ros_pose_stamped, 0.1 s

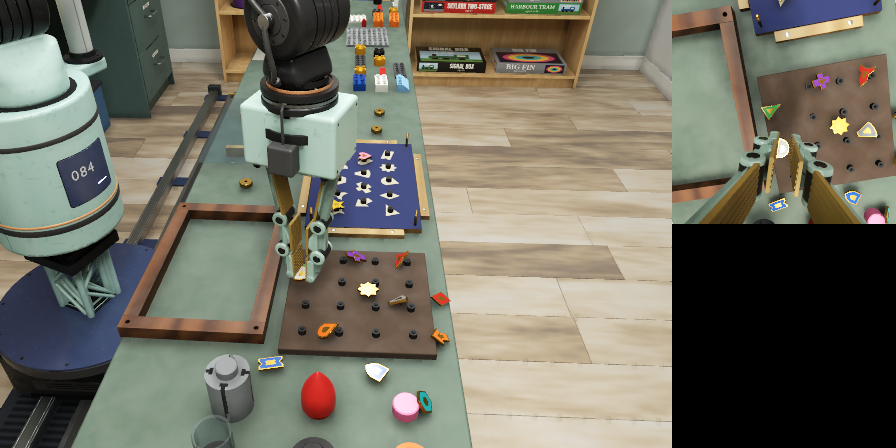R 788 -212 75, 0 -3 -100, 100 7 0, 15. Base. Camera 1082 -745 589, -33 73 -60, 91 42 0
pose: {position: {x: 0.7880, y: -0.2116, z: 0.0749}, orientation: {x: 0.682, y: 0.731, z: -0.011, w: 0.010}}
gripper: {position: 0.0153}
base: {forward: 0.0000, left: 0.0000, turn_left: 0.000}

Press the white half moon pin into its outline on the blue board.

pose: {position: {x: 0.7832, y: -0.1962, z: 0.0829}, orientation: {x: 0.666, y: 0.746, z: -0.011, w: 0.011}}
gripper: {position: 0.0000}
base: {forward: 0.0001, left: -0.0001, turn_left: 0.000}
